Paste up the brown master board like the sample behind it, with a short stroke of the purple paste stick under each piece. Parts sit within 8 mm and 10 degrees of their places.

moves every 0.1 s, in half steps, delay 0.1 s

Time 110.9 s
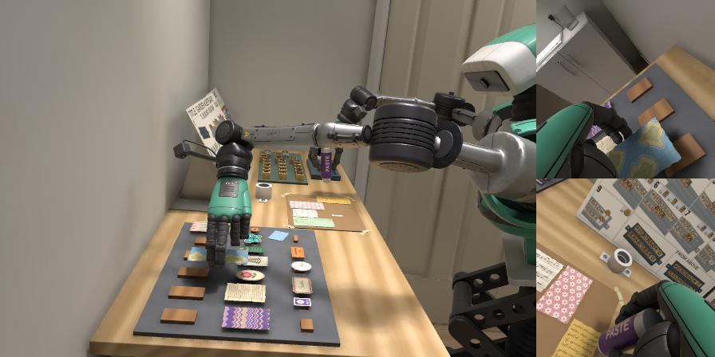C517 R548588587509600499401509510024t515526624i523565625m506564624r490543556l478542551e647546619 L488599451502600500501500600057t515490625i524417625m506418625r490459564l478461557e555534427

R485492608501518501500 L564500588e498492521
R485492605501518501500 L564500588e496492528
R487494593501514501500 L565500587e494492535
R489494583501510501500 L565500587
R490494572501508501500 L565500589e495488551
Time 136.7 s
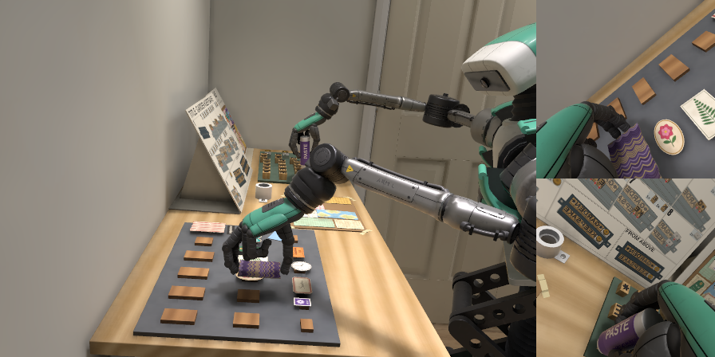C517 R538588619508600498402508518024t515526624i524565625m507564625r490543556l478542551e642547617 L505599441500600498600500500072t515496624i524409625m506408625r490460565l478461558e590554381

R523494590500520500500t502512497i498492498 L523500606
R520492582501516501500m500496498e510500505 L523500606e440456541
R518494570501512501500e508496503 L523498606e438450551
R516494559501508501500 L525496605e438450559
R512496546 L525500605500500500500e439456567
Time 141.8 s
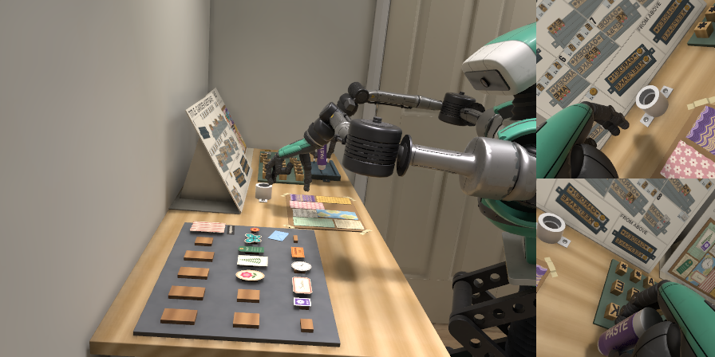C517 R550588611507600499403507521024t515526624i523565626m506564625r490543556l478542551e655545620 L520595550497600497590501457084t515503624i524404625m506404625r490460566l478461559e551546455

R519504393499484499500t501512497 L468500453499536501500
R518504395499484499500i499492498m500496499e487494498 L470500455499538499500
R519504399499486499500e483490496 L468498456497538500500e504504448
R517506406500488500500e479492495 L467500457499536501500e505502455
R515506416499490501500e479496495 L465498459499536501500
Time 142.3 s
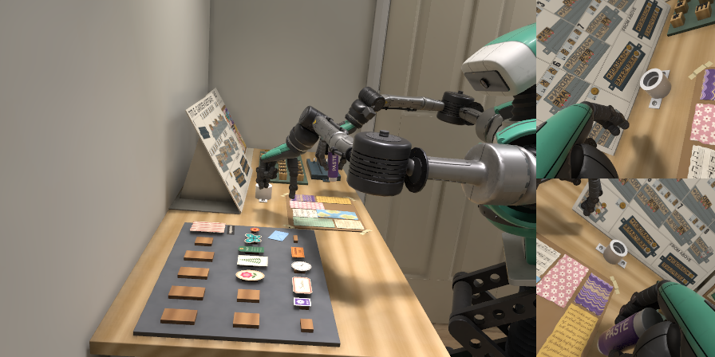C517 R556589580507600500400507506024t515526624i524566625m506564625r490543556l478542551e651544619 L511596536495600496568501426084t515503624i524404625m506404625r490460566l478461559e551549436

R515510424497492500500e475498493 L465500456499536499500
R512512435e475498493 L462498459500536500500
R510518445e473500492 L459500458499538501500
R508522458500498500500t501511498i498493498e482502495 L457498458499538501500
R506524471 L455498457499536501500
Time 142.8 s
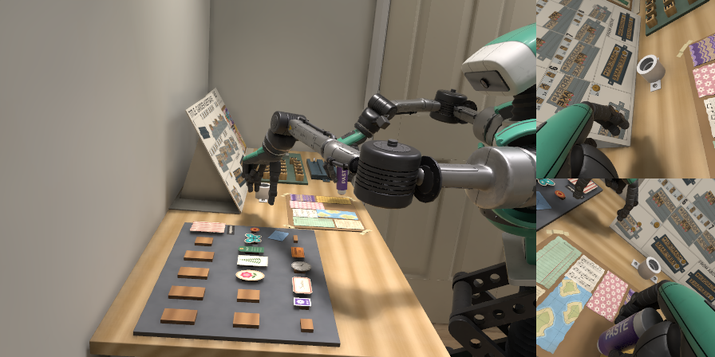C517 R559593562507600500400507501024t515526624i524565625m506564625r490543556l478542551e645543618 L500596525493600498539500408084t515503624i524404625m506404625r490460566l478461559e552551430

R503524486 L451500455499536501500
R502522496 L445500455499538501500
R500518500t501510498m500497499 L437500452499536501500
R500514500t501509498i499494498 L433502450499534501500
R500510500t501508498m500498499 L436504450499524501500
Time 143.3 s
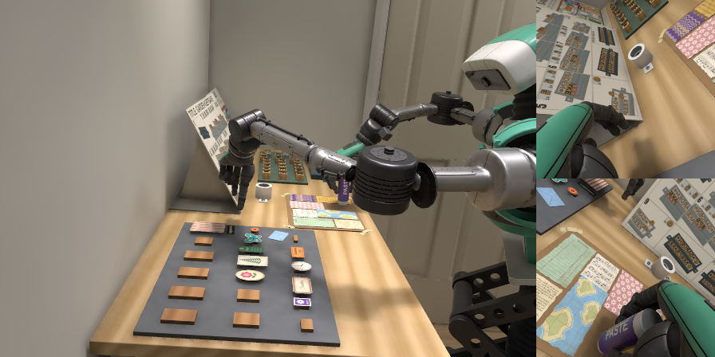C517 R559599559507600500400507501024t515526625i523566625m506564625r490543556l478542551e643545617 L485596512492600499508500400084t515503624i524404625m506404625r490460566l478461559e551554436

R501508501 L443506455
R501506501t501509498 L454508464499502501500
R501506499t501513497i499492498m500496499 L466514474
Rt502517496i499491498m500494498 L479516486
Rt502518495i499490498 L492516494
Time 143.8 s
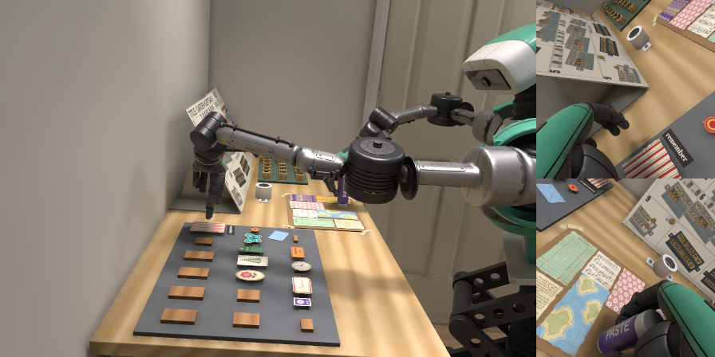C517 R559600559507600500400507501024t515526624i523565625m506564624r490543556l478542551e643546618 L473599503492600500500500400084t515503624i524404625m506404625r490460566l478461559e550554448

R501504501 L499510499
Rt502516496 L500502500500500500500
hold
Rt501513496i499491497m500495498
Rt501513497m500496499
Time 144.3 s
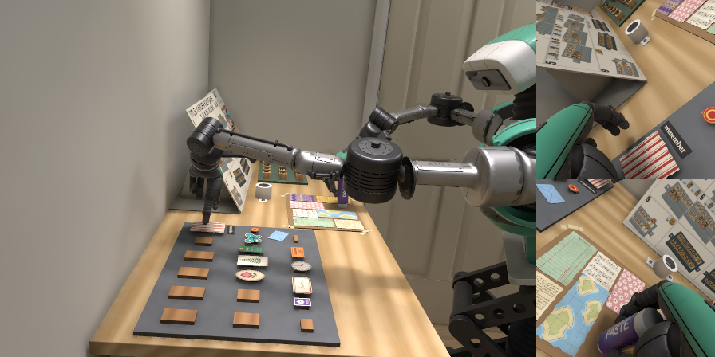C517 R559600559507600500400507501024t515526624i523565626m507564624r490543556l478542551e643546618 L473601502492600500500500400084t515503624i524404625m506404625r490460566l478461559e550554448

Rt501512497i499492498
R497504500t501515497 L500502500t500493500i500506500m500505500
R489504499t502516496i498491498m500495498 L504506502
R484502501 L507516502t500493500i500506500m500505500
R482502501t502514496 L508526500i500504500m500505500
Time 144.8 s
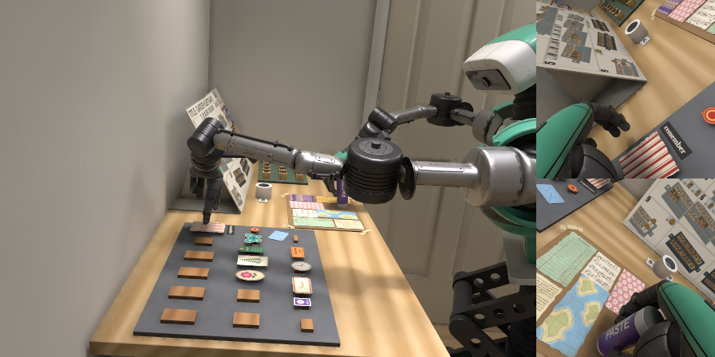C517 R558600559507600500400507501024t515526624i524565626m507564625r490543556l478542551e643546617 L473601503492600499500499400075t515498624i524409625m506407625r490460566l478461559e550555448

R480502499t502513497i499492497m500495498 L507532502t500492501i499504501m500503500
R479502500m500496498 L504528502500498500500t500499500i500501500
R484498501t501515496i499491497m500495498 L503524500m500501500
R494492500t501517496i499490497 L500516500
R500480503t502519495i498489497m499493498 L500508500
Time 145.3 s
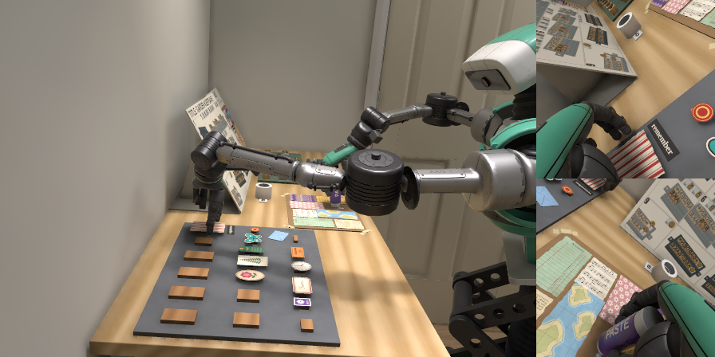C517 R554600559508600500400508501024t515526624i524565625m507564624r490543556l478542551e639546616 L475609503492600499501499400066t515493624i524412625m506412625r490460566l478461559e550559444

R502466511t502520495
R506462527t502519495
R508466544t502517495
R509474554t502515496i499490497m500494497
R509484551t502513497m500495498
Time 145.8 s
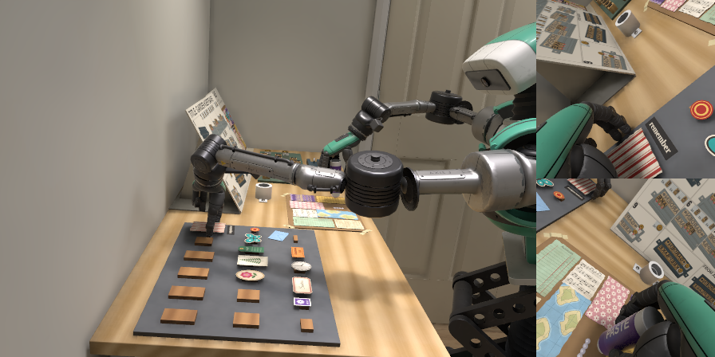C517 R555592566507600500400507501023t515527624i523566625m506564625r490543556l478542551e645544618 L475609503492600499501499400067t515494624i524412625m506412625r490460566l478461559e550559444

R508490539i499491498
R506492524t501512497
R502496514
Rt501512497m500496498
R501500501t501511498i499492498m500496499
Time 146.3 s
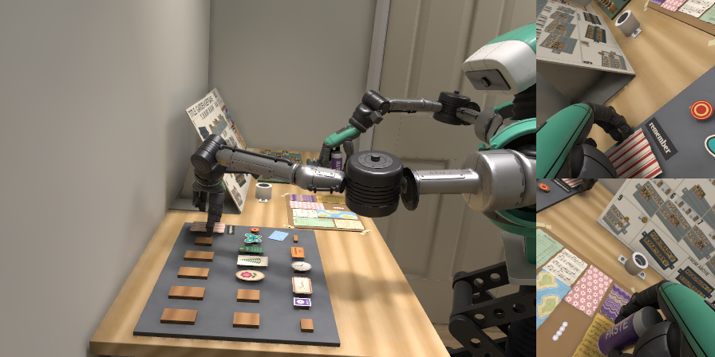C517 R556590574507600499400507501024t515526624i524566626m506564625r490543556l478542551e650545619 L475609503492600499501499400067t515494624i524412625m506412625r490460566l478461559e550559444

Rm500497499
hold
Rt501510498i499493498 L500500500
Rt501509498i499494498m500498499 L500502500
Rt500508498
Rt500507498i499495498
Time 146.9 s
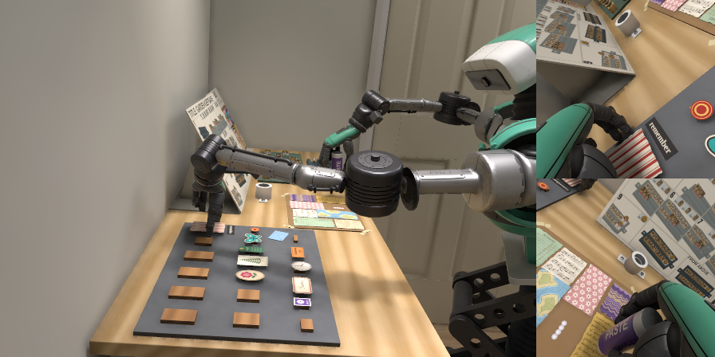C517 R556590574507600500400507501024t515526625i524565625m506564625r490543556l478542551e650545619 L475609503492600499501499400067t515495624i524412625m506412625r490460566l478461559e550559445

Rt501508498 Lt500500501
Rt502512497i499493498m500497499
Rt502517496i498491498m500495498
Rt502519495i498489497m500493498 Lt500494500i500506500m500505500
Rt502519495i498488497m500492498 Lt500491500
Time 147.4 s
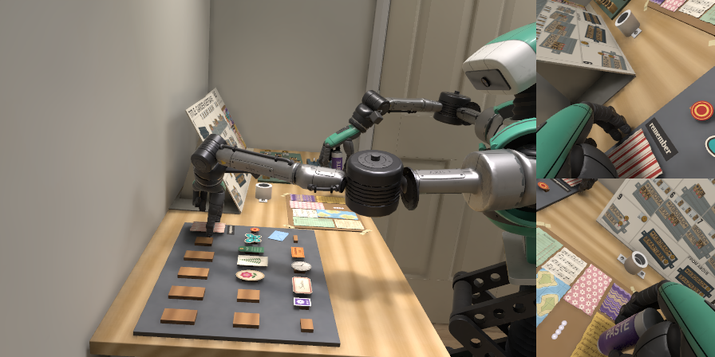C517 R556590574507600499400507501024t515526624i524566625m506564625r490543556l478542551e650545619 L475609503492600499501499400067t515494625i524412625m506412625r490460566l478461559e550559445

Rt502518495 Lm500505500
Rt502516496i499489497m500493498 Lt500497500i500505500m500501500
Rt501514496i499490497m500495497 Lt500497500i500505500
Rt501512497i499491497m500496498 Li500501500
Rt501510498i498492498
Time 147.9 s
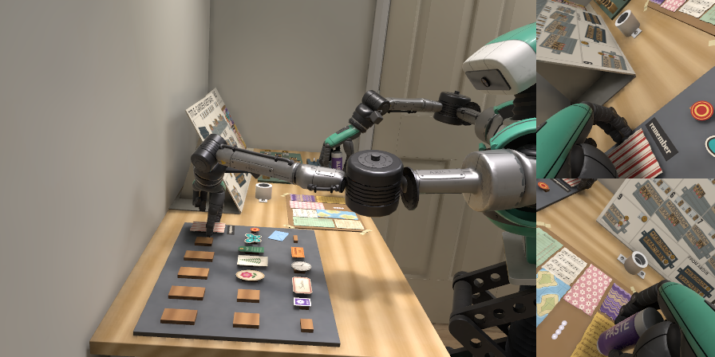C517 R556590574507600499400507501023t515526624i524565625m506564625r490543556l478542551e650545619 L475609503492600499501499400061t515492625i524417625m506415626r490460566l478461559e550559445

Ri498493498m500497499
Rt501512497
Lt500496500
hold
Rt502513497i499492498m500496499
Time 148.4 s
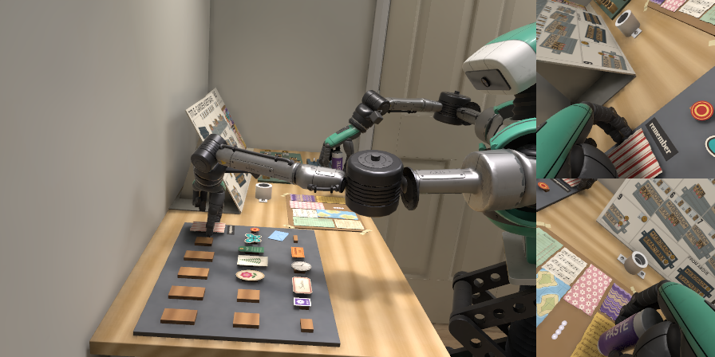C517 R556590574507600500400507501024t515526624i523565625m506564625r490543556l478542551e650545619 L475609503492600499501499400060t515491625i524417625m506415626r490460566l478461559e550559445

hold
Rt502514497i499491498 L500502500
Rt501513497 L500500500
Rt501512497 L500496500t501500500
Rt501511498i499492498 L501490499l501500499
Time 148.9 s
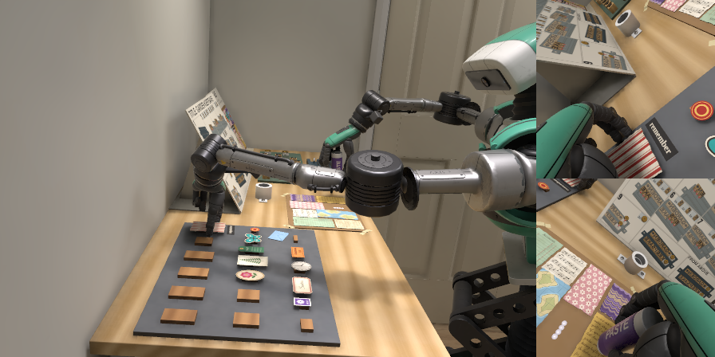C517 R556590574507600500400507501024t515526624i524565626m506564625r490543556l478542551e650545619 L475609503492600499501499400060t515490625i524417625m506414626r490460566l478461559e550559445

Rt501510498m500497499 L501484499t501500500i500502500m500502500r500500499
Rt501509498i499493498 L500478500
Rt501508498i499494498m500498499 L500472500t500499500
R500498500 L500474500t500496500i500503500m500505500r500500501l500500501
L501480499
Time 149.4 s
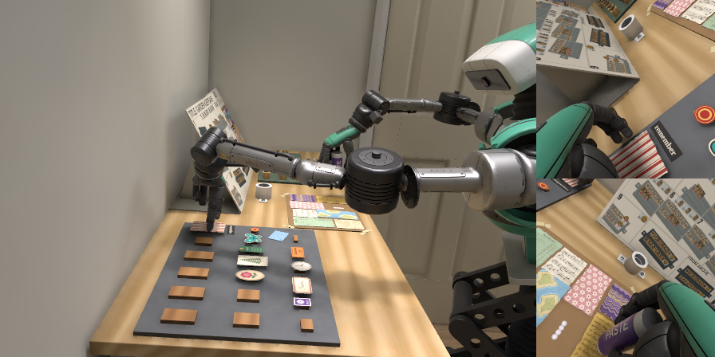C517 R556590574507600500400507501024t515525624i524565626m506564625r490543556l478542551e650545619 L474605503492600499500499400057t515490625i524419625m506416626r490460565l479461558e550557444

Rt501511498m500497499 L501488499t500499500i500501500m500501500
Rt502514497i498492498m500496499 L500494500t500499500i500501500m500500499r500500499
Rt502515497 Lm500501500r500501500
Rt502514497m500495498 Lm500502500r500500499l500500499
Rt501512497
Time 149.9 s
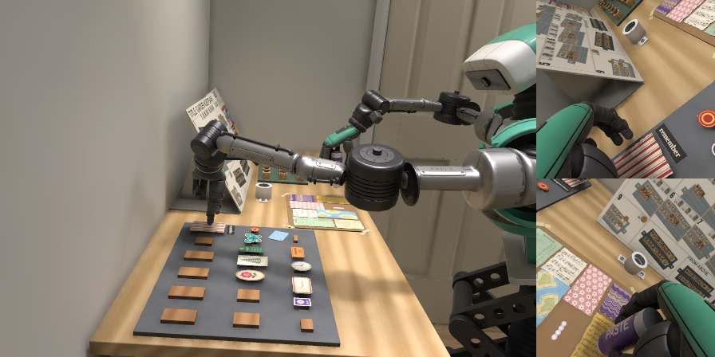C517 R556590574507600500400507501024t515526624i523566626m506564625r490543556l478542551e650545619 L474602503492600499501499400051t516487625i524421625m506420625r490460566l479461559e550556444

Rt501509498i499492498m500496499 L500498500
Rt501508498i499493498m500497499 L496496498t499502500i500498500m500498500
Rm500498499 L492494500t499505500i500494500m500494500r500500501l501500501
Rt501508498 L492492500501500501500t500507500i500491500m500491500
Rt501509498 L492492500
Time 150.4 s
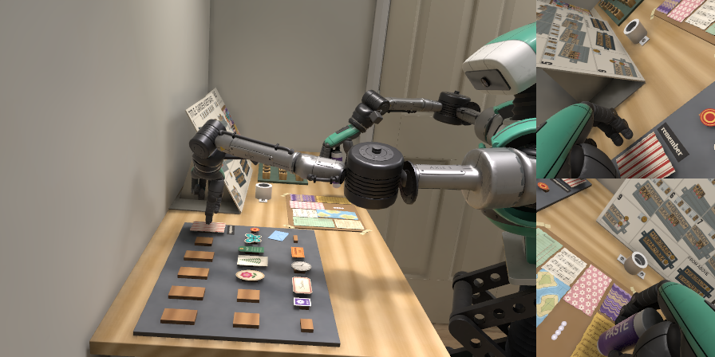C517 R556590574507600500400507501025t515525624i523565625m506564625r490543556l478542551e650545619 L473601503492600499501500400057t515489625i524418625m506418625r490460565l479461559e550555447

Rt501512497i499493498m500497499
Rt501514497i499492498m500496499
Rt501515497i499491498m500495499
Rm500495498
Rt501513497
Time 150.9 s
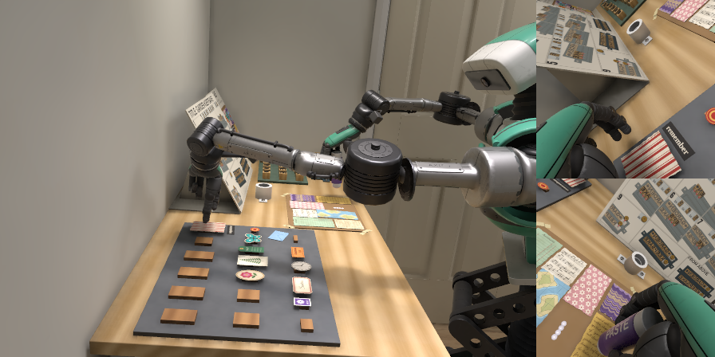C517 R556590574507600500400507501024t515526624i524566626m506564625r490543556l478542551e650545619 L472601503491600500500500400066t515494625i524412625m506412625r490460566l479461560e550555448

Rt501510498i499492498m500496499 L500506500
Rt501508498i499494498m500498499 L500512500
Rt501506498i499495498 L501522501
Rt501505499i499496499m500499500r500499501l501499501 L500530503
Rt501506499m500499500r500499502l501499502 L500530503
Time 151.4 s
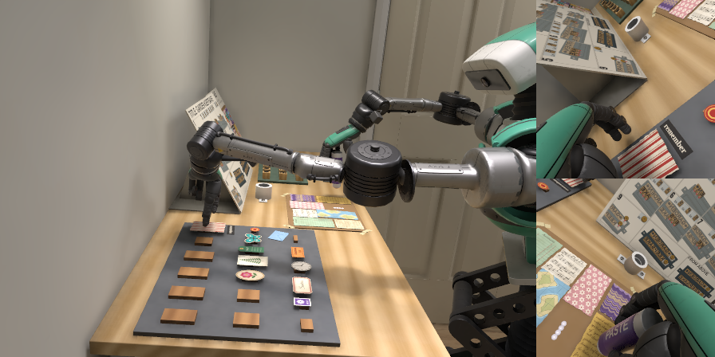C517 R556590574507600500400507501025t515525624i524565625m506564625r490543556l478542551e650545619 L472604503491600500500500400066t515494625i524412625m506412625r490460566l479461560e550557449

Rt501512498i499494499m500497499 L501526501
Rt502515497i499491498m500494498r499500500l501500500 L500518500503500500500
Rt501514497m500495498l500501499 L500510500
Rt501511497i499492497r500501498
Rt501508498i499493498m500497499l500501499
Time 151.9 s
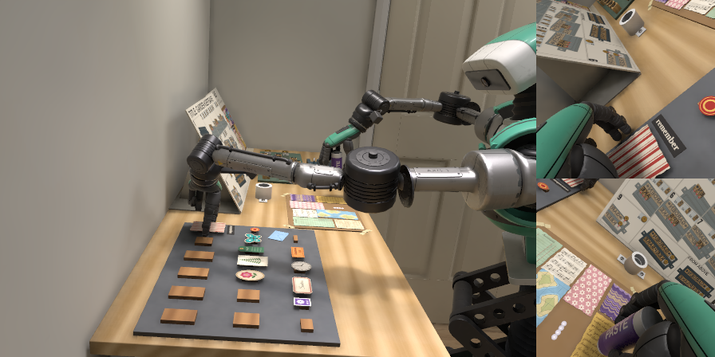C517 R556590574507600500400507501024t515526625i524566626m506564625r490542557l478541552e650545619 L472609503491600501500501400067t515494625i524412625m506412625r490460566l479461560e550559449

Rt501506498i499495498m500498499
Rt501507499i499495499
Rt501510498i499494499m500497499 Lt500497500i500504500m500503500
Rt502514497i499492498m500495498 L499502499t500496500i500505500m500505500
Rt502515496 Li500505500m500505500
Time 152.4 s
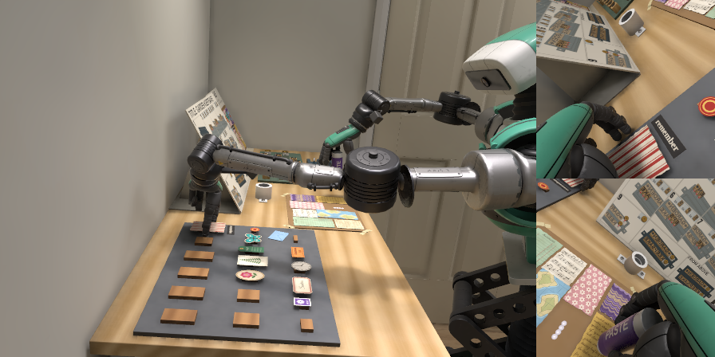C517 R556590574507600499400507501025t515525624i524565626m506564625r490543556l478542551e650545619 L472609503491600500501501400066t515494625i524413625m506413625r490460566l479461560e550559449

Rt502513497 L500500500t500496500i500505500m500505500
Rt501511498i498493498m500496499 Lt500495500i500504500m500505500
Rt501510498m500497499 Li500501500
hold
Rt501509498i499494498 Lt500495500
